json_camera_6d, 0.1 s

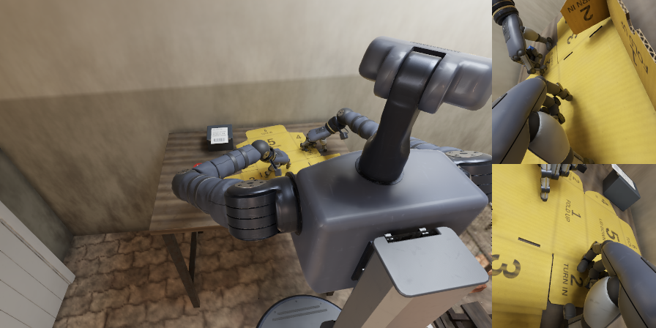R 308 -54 1309, -2 72 69, -100 -6 3, 31, tips 14 14 108, 16 77 108, 6 43 74, -10 40 66, -22 39 59. L 136 31 1206, -6 57 82, -87 38 -32, 63, tips 12 7 122, 15 -98 125, 6 -44 74, -10 -40 66, -22 -39 60. Base. Camera 873, -4 -72 -69
{"right": {"position": [0.308, -0.054, 1.309], "rotation": [-0.066, 0.688, -0.723, -0.998, -0.060, 0.033], "gripper": 0.031, "thumb": [0.014, 0.014, 0.108], "index": [0.016, 0.077, 0.108], "middle": [0.006, 0.043, 0.074], "ring": [-0.010, 0.040, 0.066], "little": [-0.022, 0.039, 0.059]}, "left": {"position": [0.136, 0.031, 1.206], "rotation": [0.493, 0.733, -0.469, -0.868, 0.376, -0.324], "gripper": 0.063, "thumb": [0.012, 0.007, 0.122], "index": [0.015, -0.098, 0.125], "middle": [0.006, -0.044, 0.074], "ring": [-0.010, -0.040, 0.066], "little": [-0.022, -0.039, 0.060]}, "base": [0.000, 0.000, 0.000]}

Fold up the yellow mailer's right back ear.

{"right": {"position": [0.300, -0.054, 1.310], "rotation": [-0.066, 0.681, -0.729, -0.997, -0.066, 0.029], "gripper": 0.028, "thumb": [0.017, 0.017, 0.107], "index": [0.015, 0.077, 0.107], "middle": [0.006, 0.043, 0.074], "ring": [-0.010, 0.040, 0.066], "little": [-0.021, 0.039, 0.059]}, "left": {"position": [0.132, 0.055, 1.224], "rotation": [0.485, 0.723, -0.491, -0.872, 0.358, -0.334], "gripper": 0.064, "thumb": [0.018, 0.007, 0.123], "index": [0.021, -0.099, 0.126], "middle": [0.006, -0.044, 0.075], "ring": [-0.010, -0.040, 0.067], "little": [-0.021, -0.039, 0.060]}, "base": [0.000, 0.000, 0.000]}
